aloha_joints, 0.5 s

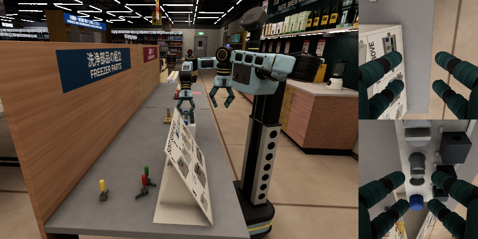R joints 87 27 -97 98 -91 56 88, 472 34 1004, 9 42 -90, -96 29 4, 27, tips 18 -22 131, 19 22 131, -19 19 131, -19 -19 131. L joints 113 76 -100 125 -78 97 -148, 379 282 1122, 0 0 -100, -95 31 0, 35, tips 19 26 131, 19 -25 131, -19 -25 131, -19 25 131. Torso joints 780. Base. Camera 806 1121 1375, -25 -91 -34, -97 26 2
[1.977, 1.318, -1.748, 2.186, -1.365, 1.685, -2.588, 0.31, 0.019, 0.026, 0.131, 0.019, -0.025, 0.131, -0.019, -0.025, 0.131, -0.019, 0.025, 0.131, 1.516, 0.468, -1.701, 1.708, -1.590, 0.985, 1.534, 0.24, 0.018, -0.022, 0.131, 0.019, 0.022, 0.131, -0.019, 0.019, 0.131, -0.019, -0.019, 0.131, 0.780, 0.000, 0.000, 0.000]

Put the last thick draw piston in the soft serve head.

[1.976, 1.317, -1.748, 2.186, -1.366, 1.685, -2.588, 0.31, 0.019, 0.025, 0.131, 0.019, -0.025, 0.131, -0.019, -0.025, 0.131, -0.019, 0.025, 0.131, 1.525, 0.502, -1.685, 1.720, -1.554, 1.007, 1.475, 0.31, 0.019, -0.028, 0.131, 0.019, 0.028, 0.131, -0.019, 0.028, 0.131, -0.019, -0.027, 0.131, 0.780, 0.000, 0.000, 0.000]
